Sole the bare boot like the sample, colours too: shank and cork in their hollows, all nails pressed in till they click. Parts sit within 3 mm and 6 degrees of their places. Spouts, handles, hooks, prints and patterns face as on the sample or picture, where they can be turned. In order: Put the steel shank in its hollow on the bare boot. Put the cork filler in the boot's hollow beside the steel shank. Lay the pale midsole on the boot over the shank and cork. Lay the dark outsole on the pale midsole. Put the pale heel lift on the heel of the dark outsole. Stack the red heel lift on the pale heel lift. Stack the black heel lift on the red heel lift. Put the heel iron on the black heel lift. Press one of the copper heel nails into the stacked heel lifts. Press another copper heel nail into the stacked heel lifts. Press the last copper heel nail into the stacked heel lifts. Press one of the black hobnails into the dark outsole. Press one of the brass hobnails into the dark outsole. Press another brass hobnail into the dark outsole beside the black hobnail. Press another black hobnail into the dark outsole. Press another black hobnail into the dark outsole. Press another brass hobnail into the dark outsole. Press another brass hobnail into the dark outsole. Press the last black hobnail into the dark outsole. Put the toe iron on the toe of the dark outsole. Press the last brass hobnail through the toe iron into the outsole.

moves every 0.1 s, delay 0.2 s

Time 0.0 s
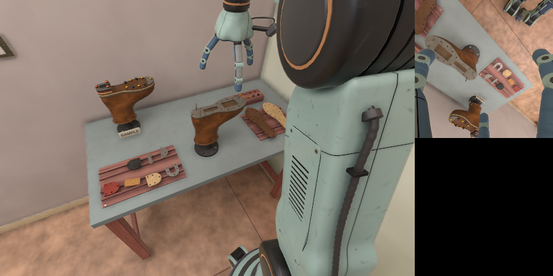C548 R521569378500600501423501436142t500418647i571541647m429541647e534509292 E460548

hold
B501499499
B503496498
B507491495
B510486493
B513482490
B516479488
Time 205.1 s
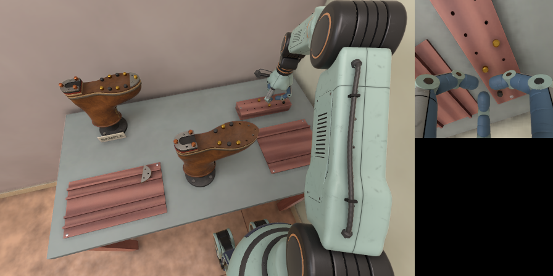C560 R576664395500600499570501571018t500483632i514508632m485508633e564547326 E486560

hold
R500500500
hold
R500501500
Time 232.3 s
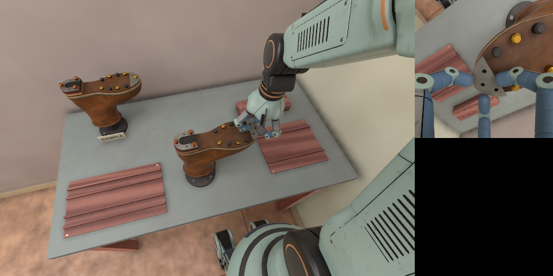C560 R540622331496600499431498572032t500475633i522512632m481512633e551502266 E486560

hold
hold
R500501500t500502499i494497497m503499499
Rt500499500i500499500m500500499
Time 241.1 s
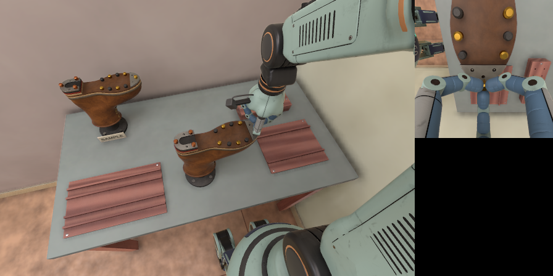C560 R540616331500600500527500596006t500491632i509506632m489506633e552501261 E486560

R501504499
R501504499
R500504500
R500507500
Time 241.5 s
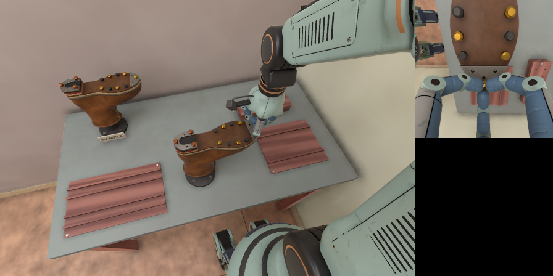C560 R541618330500600500527500596006t500490632i509506632m489506633e552502262 E486560

R500509500
R500509500
R500508500
R501509500t500519483i476486474m524485474
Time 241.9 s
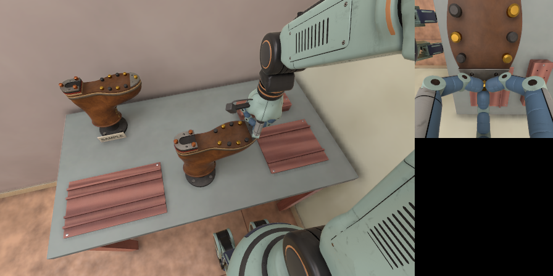C560 R540621330500600500527500596006t500490632i510506632m490506632e551502264 E486560

R501512500t500521481i473485470m527484470
R501512500t500523479i471484466m529483466
Rt500524477i471483464m530483464
Rt500524478
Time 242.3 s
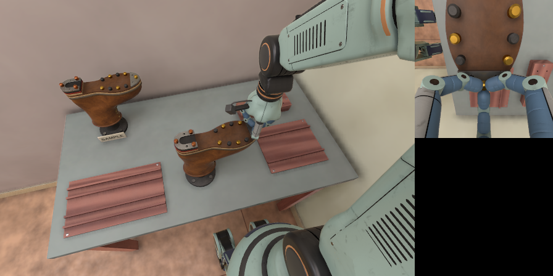C560 R540621331500600501527499596007t500490631i510506631m490506631e551502265 E486560

hold
R501510500t500519484i475486475m525486475
R501506500t500507495i490494493m510494493
R501501500t500499500i500500501m500500501
R501500500t500497500i502501500m498501500
R501500500i502502500
hold
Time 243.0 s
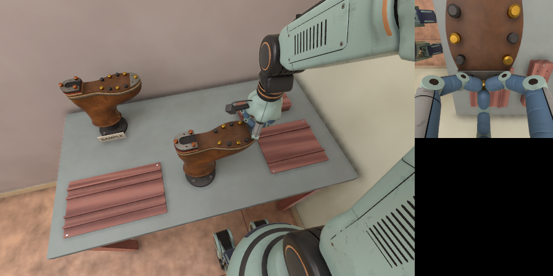C560 R540621330500600500527500596007t500489632i510505632m490505632e551502264 E486560

Rm499501500
Rt500499500i501501500
Rm499501501
R500498500t500493501i506503501m494503501
R500492500t500483502i514508501m486508501
R500485500
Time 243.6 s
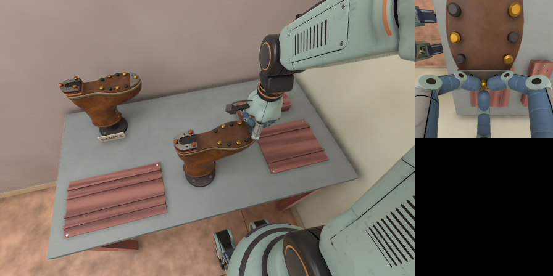C560 R541621330500600500527500596012t500486632i512507632m488507632e551502264 E486560

R500478501
R499472504t500497499
R498468508
R497467512
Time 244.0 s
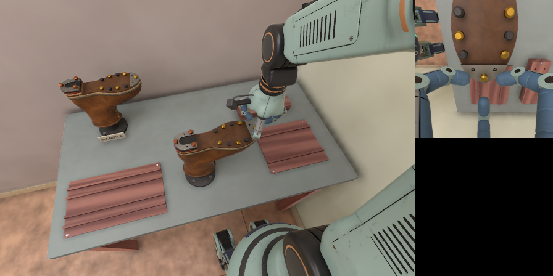C560 R541615331500600500527500596042t500470633i525514633m475514633e552501260 E486560

R496468516
R495471517
R496478514
R497485509
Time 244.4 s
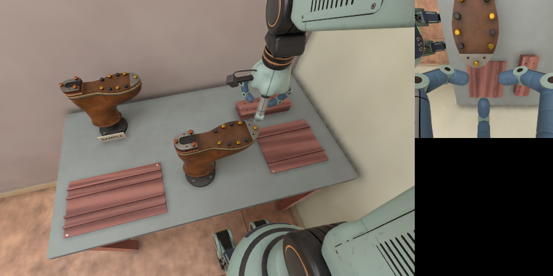C560 R539601336500600500527500596044t500470632i526515633m474515633e552501257 E486560

R499493505
R500498502
hold
hold
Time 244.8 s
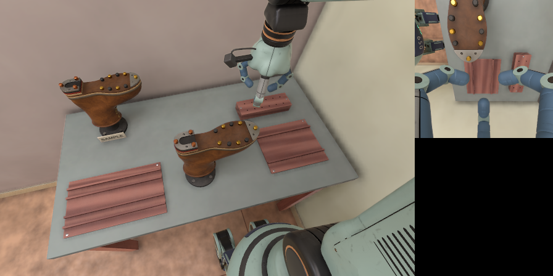C560 R538593340500600500527500596044t500470632i526515633m474515633e552501259 E486560

hold
hold
hold
hold
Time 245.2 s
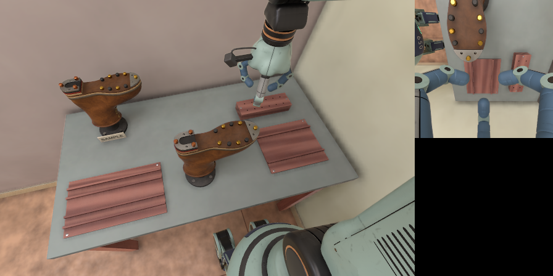C560 R538593340500600500527500596044t500470632i526515633m474515633e552501259 E486560

hold
hold
hold
hold
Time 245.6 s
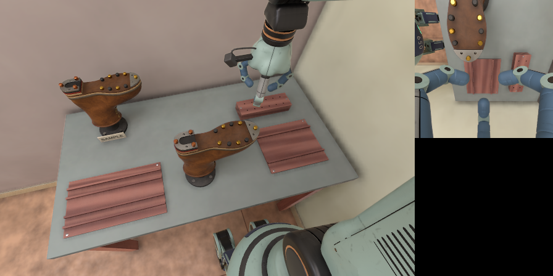C560 R538593340500600500527500596044t500470632i526515633m474515633e552501259 E486560

done
